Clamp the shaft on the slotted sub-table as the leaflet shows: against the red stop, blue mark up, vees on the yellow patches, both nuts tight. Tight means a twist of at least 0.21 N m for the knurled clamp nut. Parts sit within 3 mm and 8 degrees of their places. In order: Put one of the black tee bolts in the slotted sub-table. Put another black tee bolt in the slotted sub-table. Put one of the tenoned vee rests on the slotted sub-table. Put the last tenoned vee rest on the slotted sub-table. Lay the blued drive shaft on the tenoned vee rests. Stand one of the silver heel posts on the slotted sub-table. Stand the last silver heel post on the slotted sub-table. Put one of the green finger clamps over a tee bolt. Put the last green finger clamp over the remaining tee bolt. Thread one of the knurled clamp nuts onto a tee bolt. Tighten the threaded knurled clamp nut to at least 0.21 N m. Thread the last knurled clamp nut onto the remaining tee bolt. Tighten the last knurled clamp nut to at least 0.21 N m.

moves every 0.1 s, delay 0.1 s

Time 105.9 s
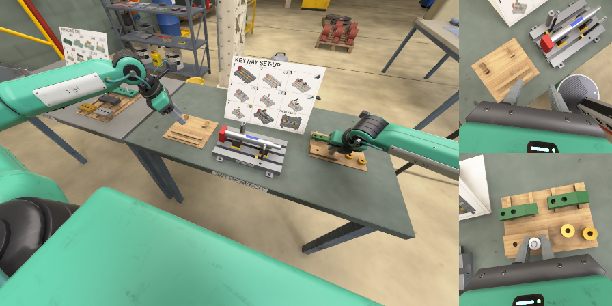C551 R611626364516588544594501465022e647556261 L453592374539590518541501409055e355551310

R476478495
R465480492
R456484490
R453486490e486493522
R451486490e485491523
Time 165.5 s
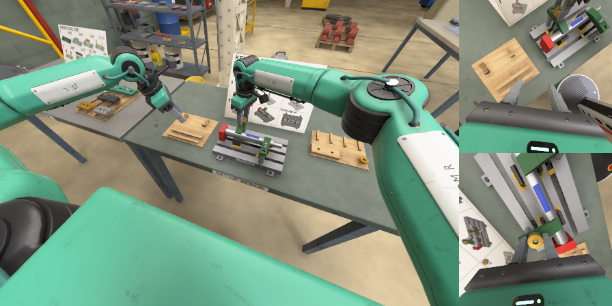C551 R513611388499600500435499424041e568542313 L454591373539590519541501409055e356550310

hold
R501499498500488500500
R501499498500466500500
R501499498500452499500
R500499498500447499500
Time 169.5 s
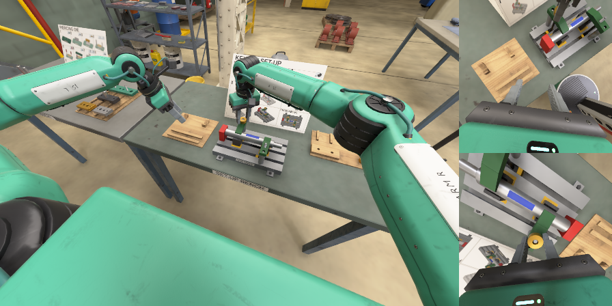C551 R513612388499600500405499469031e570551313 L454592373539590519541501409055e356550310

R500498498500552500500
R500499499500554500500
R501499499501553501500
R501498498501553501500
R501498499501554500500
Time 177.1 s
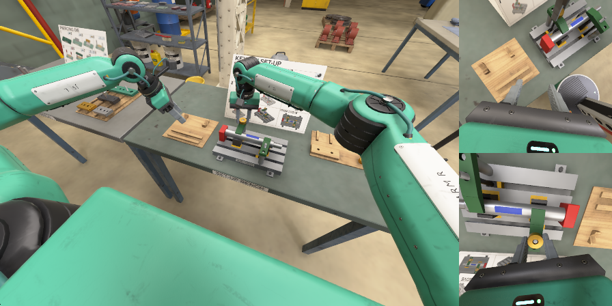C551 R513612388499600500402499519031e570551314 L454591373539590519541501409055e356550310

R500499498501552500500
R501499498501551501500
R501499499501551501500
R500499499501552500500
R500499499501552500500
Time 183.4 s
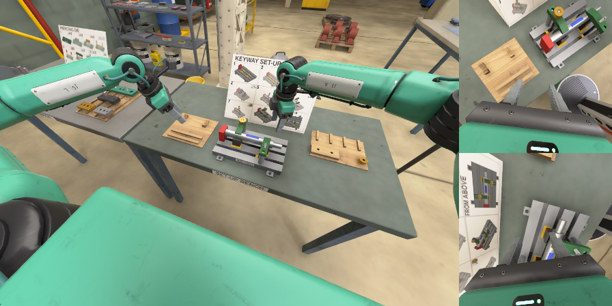C551 R548609378499600501511501401060e603538303 L453591373539590519541501409055e356550310

R533503489499482500500
R533503490499482500500
R533503490500481500500
R533502489500481500500
R533502489500482500500
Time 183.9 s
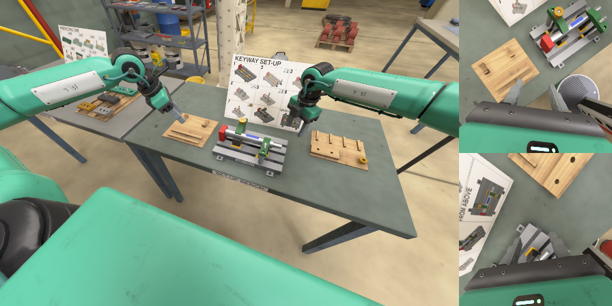C551 R567611373499600500546501411060e616540295 L453591374539590519541501409055e356550310

R533503489500482499500
R533503489500481499500
R533502489500481500500
R533502489500482500500
R533503489500482500500
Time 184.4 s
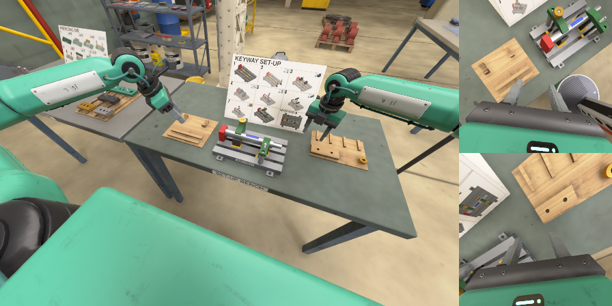C551 R585613368499600500575501433060e628542286 L453591374539590519541501409055e356550310

R533503490500481500500
R533503490500481500500
R533503489500482500500e512500486
R533503489500482500500e512502485
R533502489500481500500e511503486
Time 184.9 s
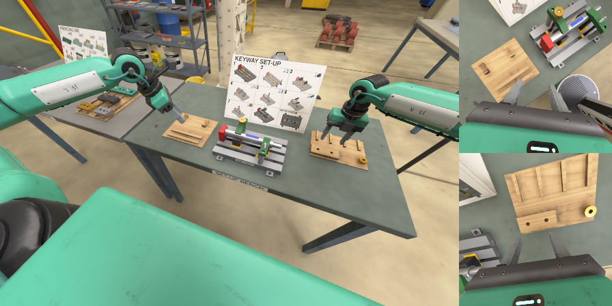C551 R603615362499600500593501464060e636544276 L453591374539590519541501409055e356550310

R533503489500481500500e511504485
R533503490500481500500
R533504489500481500500
R533503489500482500500
R533503490500482500500
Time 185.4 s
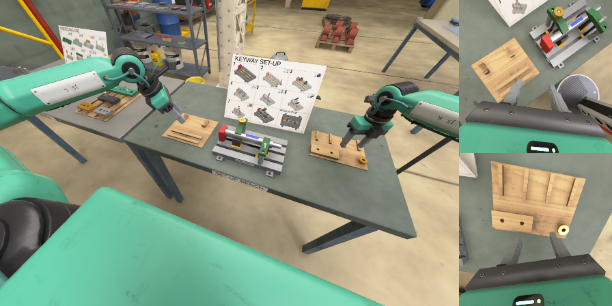C551 R621617357499600500600501500060e643546268 L453591374539590519541501409055e356550310

R531504490500482500500
R527505491500484500500
R523505492500487499500
R516503494500491499500
R509501496500495500500
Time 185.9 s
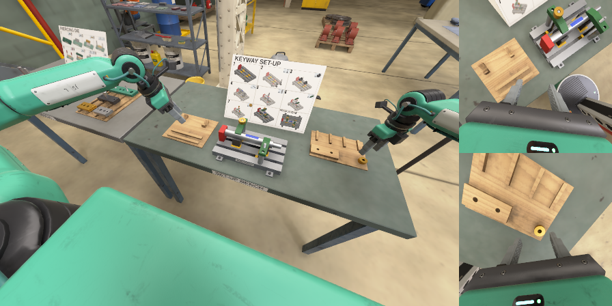C551 R637620352500600500595500531060e647549261 L453591374539590519541501409055e355550310

hold
R501499499
hold
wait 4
R499499499
hold
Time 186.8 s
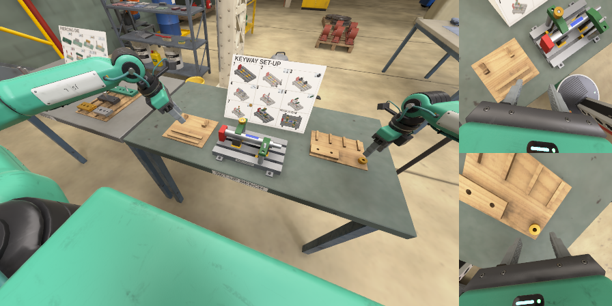C551 R639620352500600500594500535060e647549260 L453591374539590519541501409055e355550310

hold
hold
R500508499501499500483
R499516498
R499520498500500500500
R500520499
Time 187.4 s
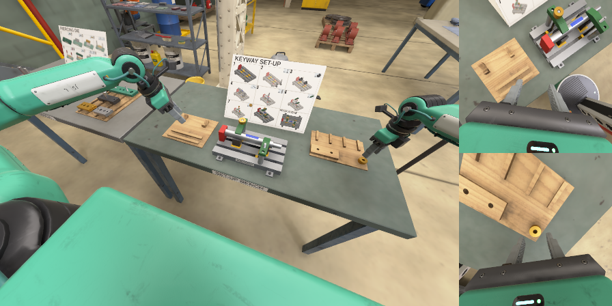C551 R639624352500600501593500536043e647551260 L453591374539590519541501409055e356550310

R500520499
R500518498
R500513498
R500508499
R500504499
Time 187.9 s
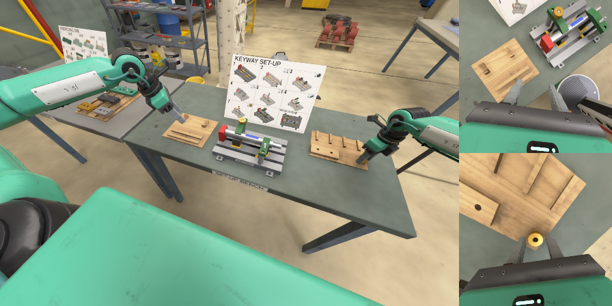C551 R639634351500600500594500535043e647555261 L453591374539590519541501409055e355550310

hold
hold
R500498499500500500460
R500498499500500500460
R500499499500500500460
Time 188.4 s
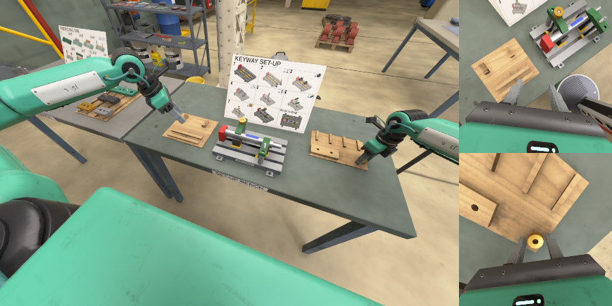C551 R639635351500600500594500535042e647556262 L453591374539590519541501409055e355550310

R500499499500500500490
R500499499500500500490
R500499499500500500490
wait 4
R498494499
R496489499501498500500
R491485499500494500500e500491501
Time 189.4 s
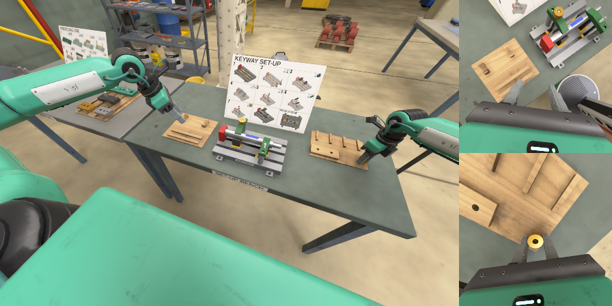C551 R638635352500600500594500535031e646555262 L453591374539590519541501409055e355550310

R485484499500490500500e498490503
R479486500500486500500
R475489499500483500500
R473491500500482500500
R473491500500482500500
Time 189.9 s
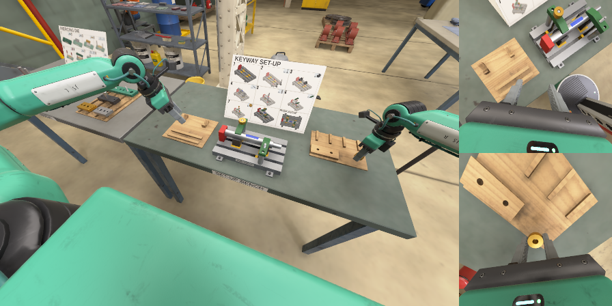C551 R628627352500600500582500558031e646551263 L453592374539590519541501409055e356550310

R473491499500482500500
R473491499500481500500
R474491499500481501500
R474491500500482501500
R473491500500482500500
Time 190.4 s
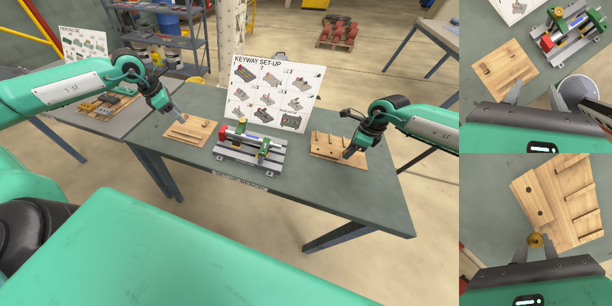C551 R614623352500600501559500581031e644550265 L453592374539590519541501409055e356550310

R473491499500482500500
R473491499500482500500
R473491499500481500500e491494513
R474492500500481500500
R474491500500482500500
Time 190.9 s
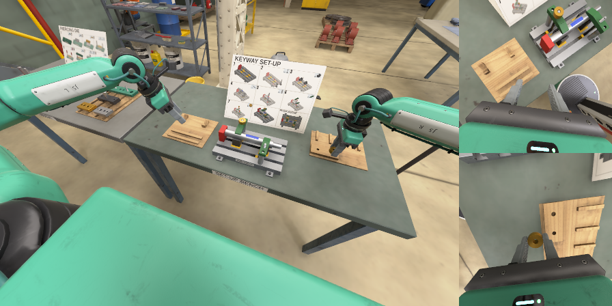C551 R598618353500600501523499597031e640546272 L453591374539590519541501409055e356550310

R474491499500482500500
R473491499500482501500
R473491499500482500500
R474491500500482500500
R474491500500481500500
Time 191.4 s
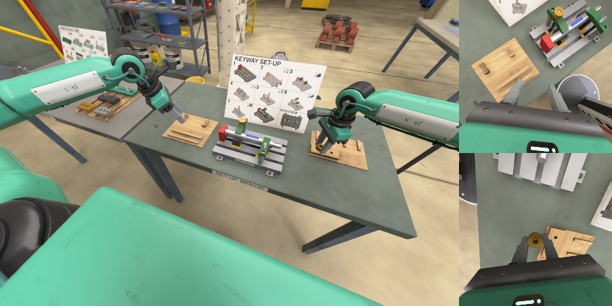C551 R583614353500600501488499599031e635545278 L453591374539590519541501409055e356550310

R474491499500481500500
R474491499500482500500
R473491499500482500500e486494514
R474491499500482500500
R474491499500481500500
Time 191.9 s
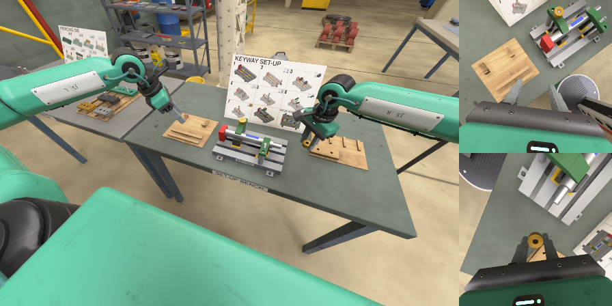C551 R568609353500600501454499589031e629542285 L453591374539590519541501409055e356550310

R474491499500481501500
R474491500500482501500
R474492500500482500500
R473493499500482500500
R473494499500482500500
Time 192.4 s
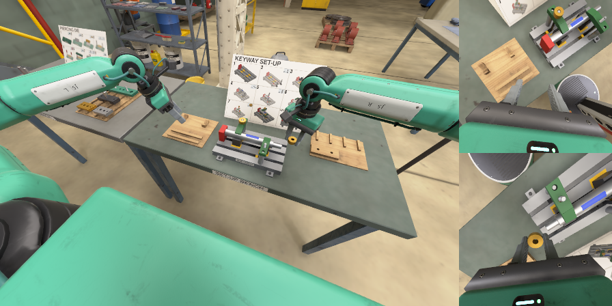C551 R553605354499600500426499567031e621541292 L453591374539590519541501409055e356550310

R473495499500481500500
R473498499500481500500
R474500499501482500500
R477501499501484500500
R480502499500487501500
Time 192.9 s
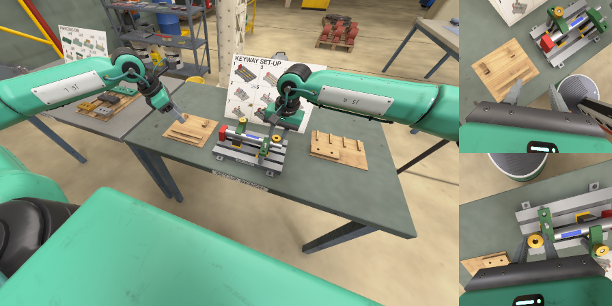C551 R539604354500600500408499540031e613541297 L453591374539590519541501409055e356550310

R486503499500491501500
R493502499500494500500e493499504
R497500499
hold
R501499498
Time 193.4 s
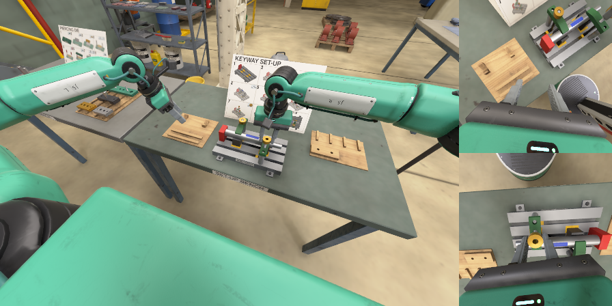C551 R532606354499600500403499525031e608541300 L453591374539590519541501409055e356550310

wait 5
R501499498
hold
hold
R501499499
hold
hold
hold
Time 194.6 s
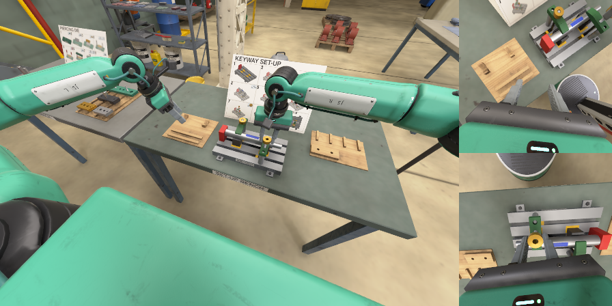C551 R533606354499600500403499525031e609542300 L453591374539590519541501409055e356550310

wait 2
R500503499
R500508499
R500509498
R501507498
R501503499
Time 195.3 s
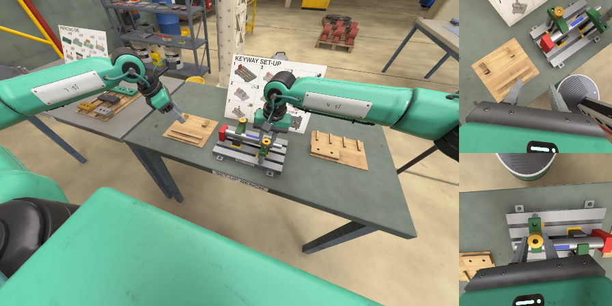C551 R533610354499600500403499525031e608544300 L453591374539590519541501409055e356550310

hold
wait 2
R500501498
R500503498
R500503499
hold
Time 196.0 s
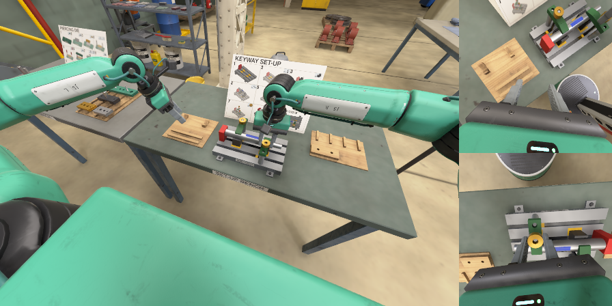C551 R533611354499600500403499525031e608544301 L453591374539590519541501409055e356550310

hold
R501502499500522500500
R501502499500544500500
R501502499501552500500
R500502499501553500500
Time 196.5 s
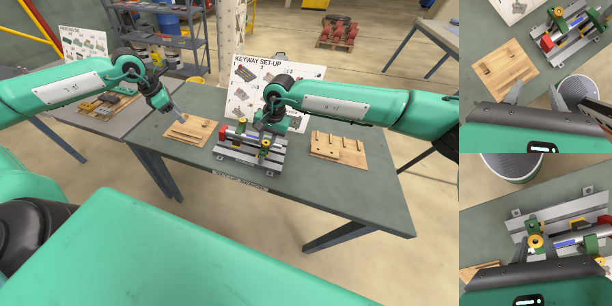C551 R533611354499600500422500563031e608544301 L453591374539590519541501409055e356550310

R500501499500553501500e499496500
R500501499500553501500
R501501499501553500500
R501501499501553500500
R501501499501554500500
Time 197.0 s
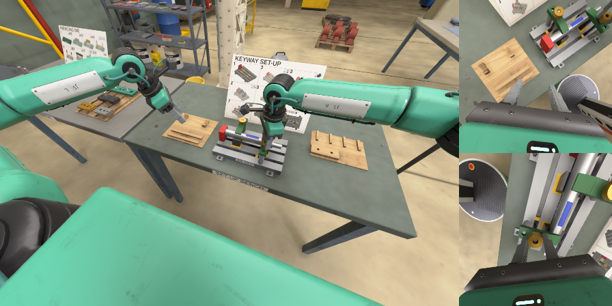C551 R533611354499600500501500600031e608541301 L453591374539590519541501409055e356550310

R501501500501553500500
R500501500501553500500
R501501500501554500500e497495501
R501501500501554500500
R501501499501553500500
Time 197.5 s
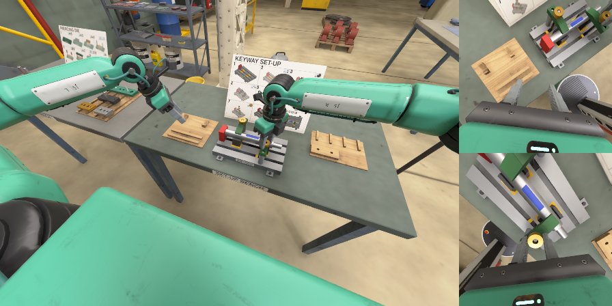C551 R533611354499600500590501544031e607539301 L453591374539590519541501409055e356550310

R501501499501553500500e496493501
R501501499501553500500
R501501499500553500500
R501501499500553500500
R501501499501553500500
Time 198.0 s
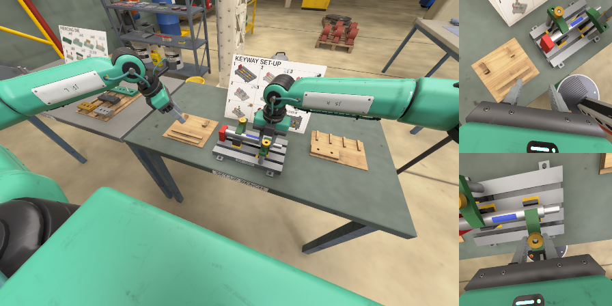C551 R533611354499600500585501447031e606535301 L453591374539590519541501409055e356550310

R501501499501553500500
R501501500501553500500e495493501
R501501500501553500500
R501501500501554500500
R502501500501549500500
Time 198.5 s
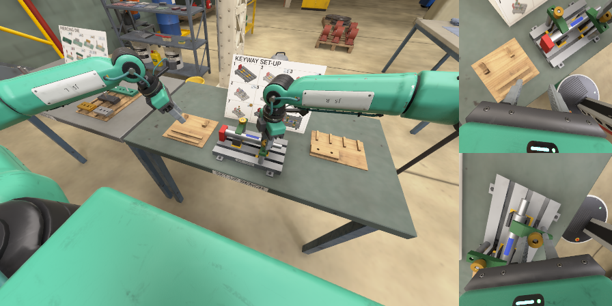C551 R532611354499600500501500400031e605530300 L453591374539590519541501409055e356550310

R502500500501531500500
R502500500501511500500
hold
hold
R501501500501500500511
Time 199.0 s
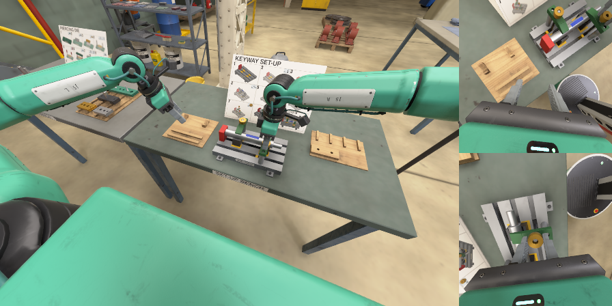C551 R532611354499600500464499407031e604529300 L453591374539590519541501409055e356550310

hold
hold
hold
R500498498501488499500e498499501
R500499498500466499500
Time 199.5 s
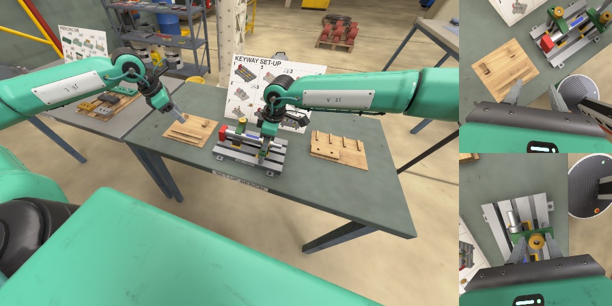C551 R533611354499600500467500406042e604529300 L453591374539590519541501409055e356550310

R501499498500451500500
R501500499500447500500
R501499499500446500500
R500499498500447500500
R500499498500447500500
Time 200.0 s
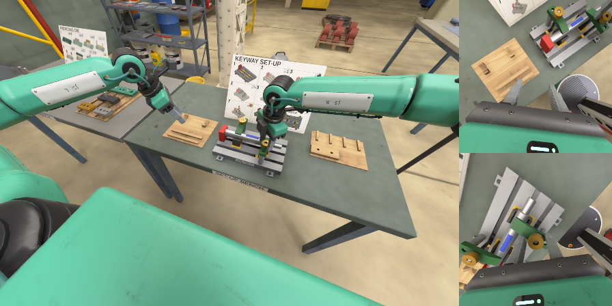C551 R532611354499600500556501417042e606535300 L453592374539590519541501409055e356550310

R500499499500446500500e500506501
R501499499500447500500
R501499498500447500500
R500500498500446500500
R500500499501446500500
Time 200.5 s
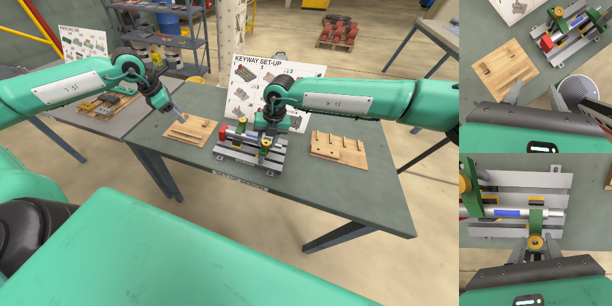C551 R533611354499600500600501495042e607537300 L453591374539590519541501409055e356550310

R500499499500447500500
R501499499500447500500e498504502
R501499499500446500500
R501499498500446500500
R500499498500447500500
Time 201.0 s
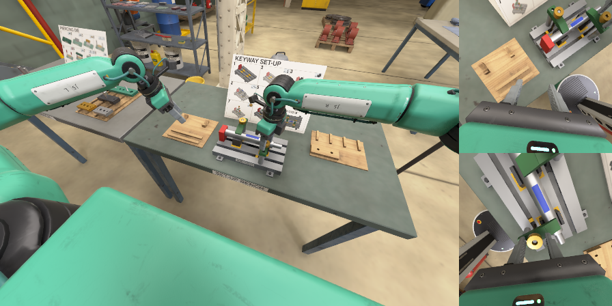C551 R533611354499600500547500588042e608541301 L453591374539590519541501409055e356550310

R500499499500446500500
R500499499500446500500
R501499499500447500500
R501499499500447500500e499503501
R501499498500446500500
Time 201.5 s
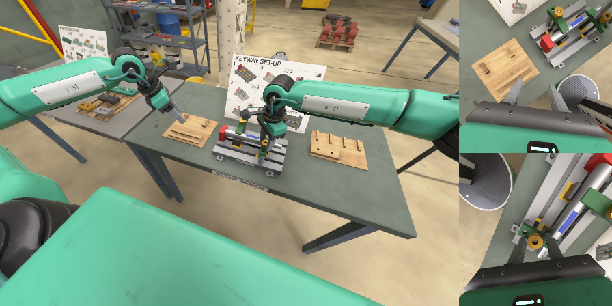C551 R533611354499600500458499591042e608544301 L453591374539590519541501409055e356550310

R500499498500447500500
R500500499500447500500
R501500499500446500500
R501499499500447500500
R500499499500447500500e498500501
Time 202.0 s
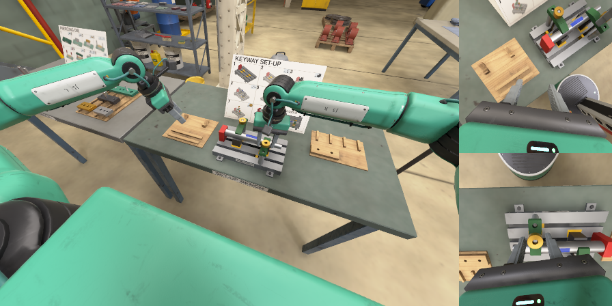C551 R533611354499600500401499510042e609546301 L453592374539590519541501409055e356550310

R500499498500446499500
R500499498501458499500
R501499499500481500500
hold
R501499499500500500500
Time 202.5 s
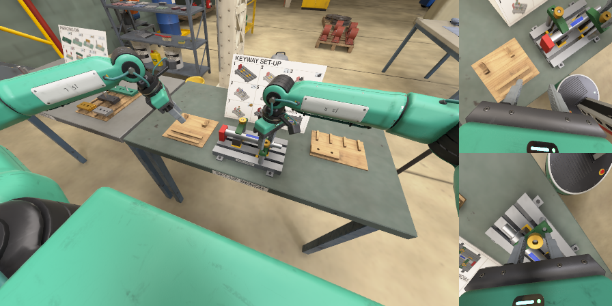C551 R533611354499600500422499437042e608546301 L453591374539590519541501409055e356550310

hold
R500499498501500500460
R500499498501500500460
R501499499500500500460
R501499499500500500490
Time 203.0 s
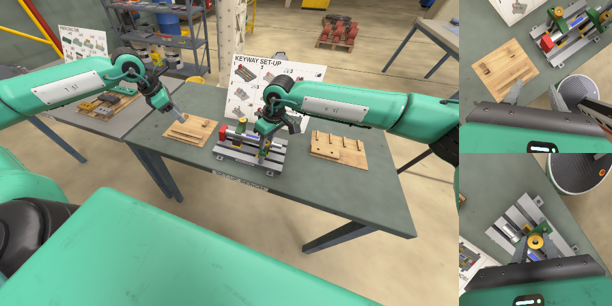C551 R532611354500600501422500437031e609546301 L453591374539590519541501409055e356550310

R501499499500513500490
R501499499500535500490
R501499499500549500500
R501499499501553500500
R500499499501554501500
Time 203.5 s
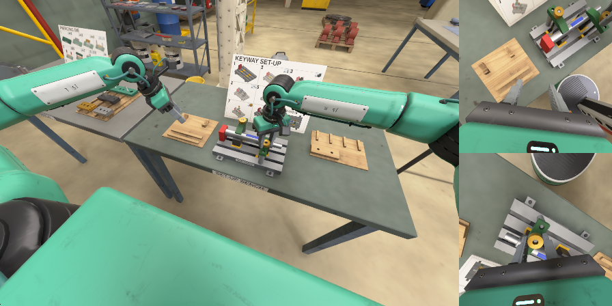C551 R533611354500600500401500487031e608545301 L453591374539590519541501409055e356550310

R500499499501554501500e498496501
R500499499501554501500
R500499499501554501500
R500499499501554501500
R500499499501554501500
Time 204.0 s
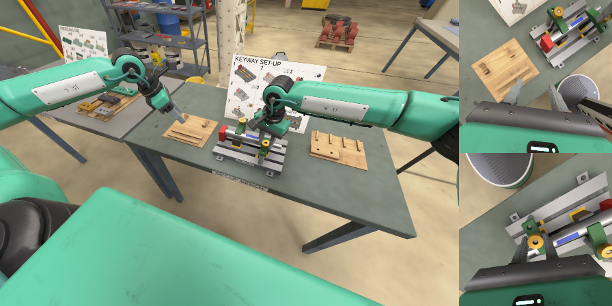C551 R533611354500600500438500579031e608544301 L453592374539590519541501409055e356550310

R500499499501554501500e499496500
R500499499501554500500
R500499499501554500500
R501499500501554501500
R501499500501554501500e500494499
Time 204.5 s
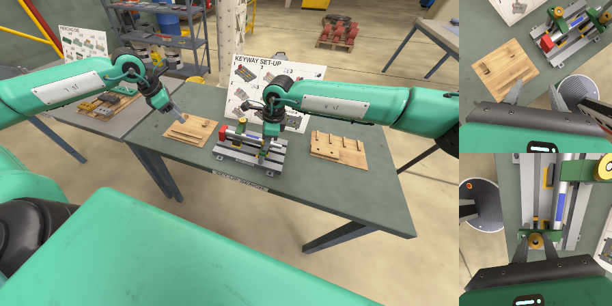C551 R532611354499600500536501593031e608542301 L453591374539590519541501409055e356550310

R501499499501554500500
R501499499501554499500
R501499499501554499500
R501499499501554500500
R501499499501554500500
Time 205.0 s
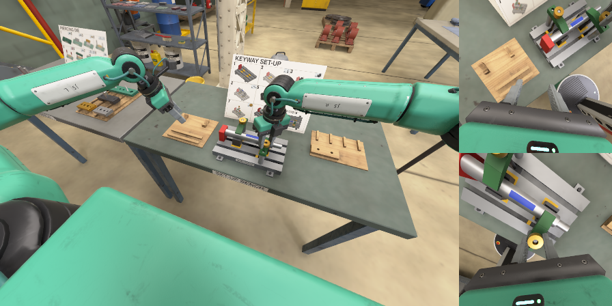C551 R533611354499600500599501517031e607538300 L453591374539590519541501409055e356550310

R501499499501555500500
R501499499500554500500e495491501
R501499499500554500500
R501499499501554500500
R501499499501554499500
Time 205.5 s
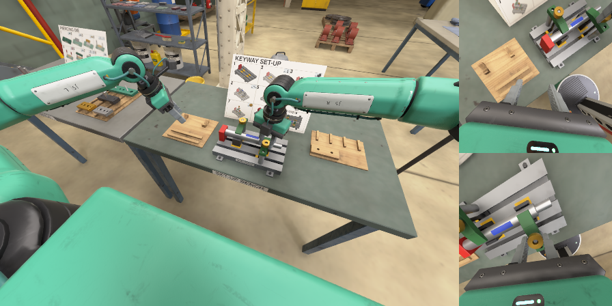C551 R533611354499600500564501423031e606534300 L453591374539590519541501409055e356550310

R501499500500554500500
R501499500500554500500
R501499499501554500500
R501499499501542500500
R501499500501519500500
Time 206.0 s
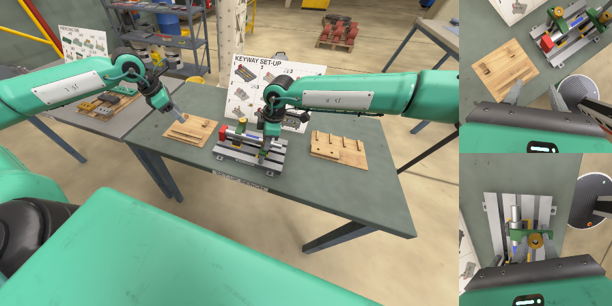C551 R533611354499600499477499403031e605530300 L453591374539590519541501409055e356550310

hold
hold
R501499499501500500511
hold
hold
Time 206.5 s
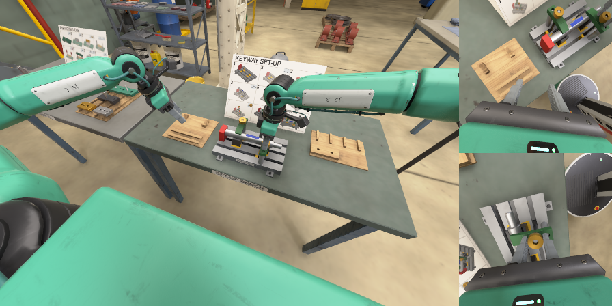C551 R533611354499600499460499408040e604530300 L453591374539590519541501409055e356550310

hold
R500499499501496500500
R500499499501477500500
R500500498500457500500
R501500498500448499500e500508502
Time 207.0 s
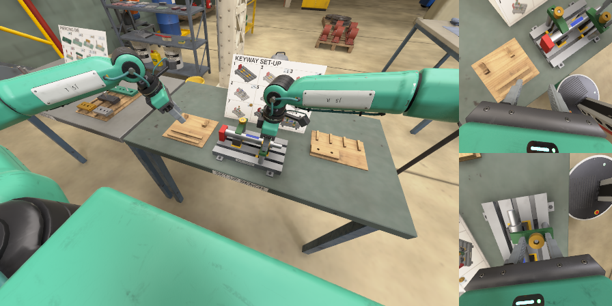C551 R532611354499600500484500401042e605532300 L453591374539590519541501409055e356550310

R501499499500447499500
R500498499500446500500
R500499499500446500500
R501500498500447500500
R500499498500446500500
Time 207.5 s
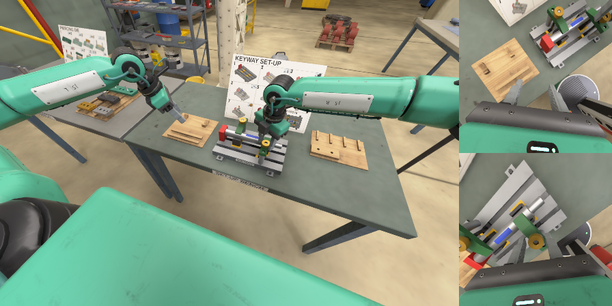C551 R533611354499600500576501435042e606536300 L453591374539590519541501409055e356550310

R500499499500446500500e500505501
R500499499500447500500
R500499499500446500500
R501499498500446500500
R501499498500446500500
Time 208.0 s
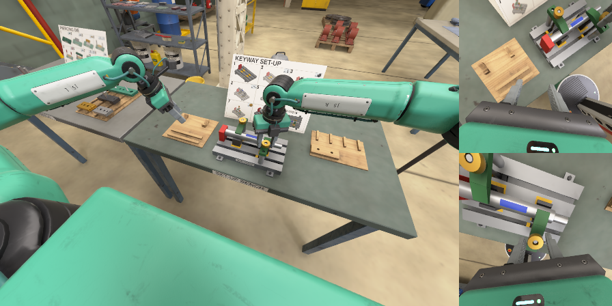C551 R532611354499600500598501521042e607538301 L453591374539590519541501409055e356550310

R501500499500446500500
R500499499500446500500
R500499499500447500500e499503501
R500499498500447500500
R501499498500447500500
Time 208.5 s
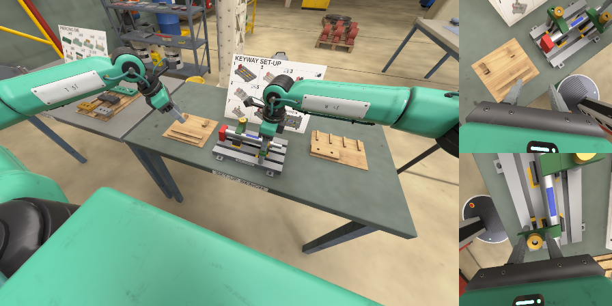C551 R532611354499600500532500595042e608541301 L453591374539590519541501409055e356550310

R501499499500446500500
R501499499500446500500
R501499499500446500500
R500499498500446500500e499503501
R500499498500447500500
